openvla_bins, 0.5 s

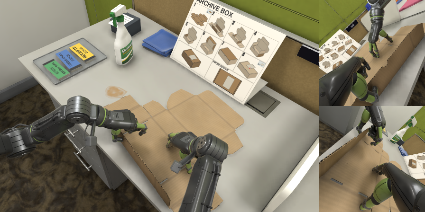R 67 174 862, -1 63 77, -54 -65 53, 96, tips 16 -12 123, 21 105 125, 4 110 124, -13 107 122, -28 104 102. L -95 109 869, 17 61 78, -95 30 -3, 34, tips 15 -13 111, 15 -81 112, 6 -44 74, -10 -40 66, -22 -39 60. Base. Camera 781, 1 -65 -76

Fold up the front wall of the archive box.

128 128 128 128 128 128 239 128 128 128 128 128 128 128 125 129 128 128 128 128 128 128 84 130 87 127 123 127 87 129 130 128 128 129 128 128 128 128 128 128 128 128 128 128 128 128 128
